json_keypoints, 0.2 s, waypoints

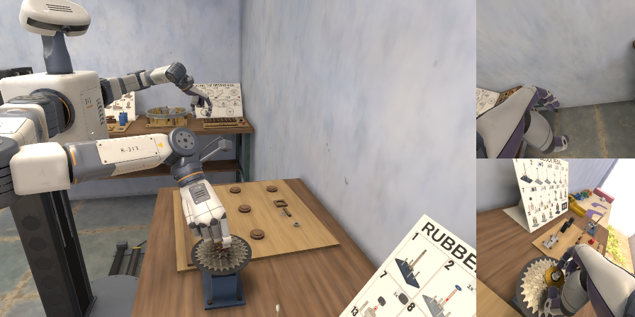R 524 -450 138, 20 8 -98, 31 -95 -1, 21, tips 15 21 107, 17 71 108, 6 45 63, -10 42 56, -22 42 51. L 465 361 237, 1 -1 -100, -86 -50 -1, 55, tips 15 -12 124, 24 -82 125, 7 -82 125, -10 -40 66, -21 -39 59. Base. Camera 513 -963 526, 9 93 -36, 100 -9 0
{"right": {"points": [499.4, -459.1, 254.9, 517.2, -430.4, 137.9, 530.2, -469.7, 137.5], "thumb": [15.3, 21.5, 106.6], "index": [16.8, 70.9, 107.6], "middle": [6.1, 44.7, 63.1], "ring": [-9.9, 42.2, 56.3], "little": [-21.7, 41.6, 50.9]}, "left": {"points": [463.9, 362.3, 357.0, 432.9, 342.5, 236.8, 497.8, 380.2, 237.3], "thumb": [15.0, -11.8, 124.2], "index": [23.8, -81.9, 125.4], "middle": [6.6, -81.7, 125.5], "ring": [-9.8, -40.0, 66.0], "little": [-21.2, -39.3, 59.2]}, "base": [0.0, 0.0, 0.000]}

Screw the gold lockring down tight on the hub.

{"right": {"points": [501.4, -446.8, 254.0, 528.7, -438.7, 136.6, 523.5, -464.6, 136.6], "thumb": [17.4, 27.1, 105.1], "index": [17.6, 64.8, 105.8], "middle": [6.1, 44.8, 63.2], "ring": [-10.4, 41.8, 56.8], "little": [-21.1, 41.2, 51.1]}, "left": {"points": [465.2, 362.4, 356.8, 433.9, 342.4, 236.6, 499.3, 380.4, 237.0], "thumb": [15.1, -11.8, 124.2], "index": [23.7, -82.1, 125.4], "middle": [6.6, -81.9, 125.5], "ring": [-9.9, -40.2, 65.6], "little": [-21.3, -39.8, 58.8]}, "base": [0.0, 0.2, 0.000]}
